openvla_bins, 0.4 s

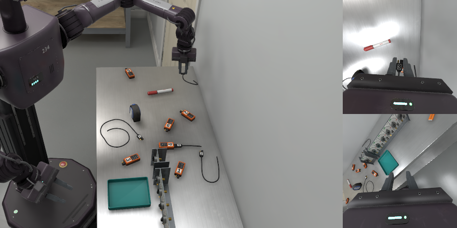R -334 250 1071, 53 50 68, -41 86 -30, 34. L 56 -207 1646, -2 71 70, 100 6 -3, 17. Base. Camera 1182, 10 -70 -71

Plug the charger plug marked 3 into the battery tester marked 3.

157 111 150 165 125 112 78 131 159 78 86 168 132 1 128 128 128
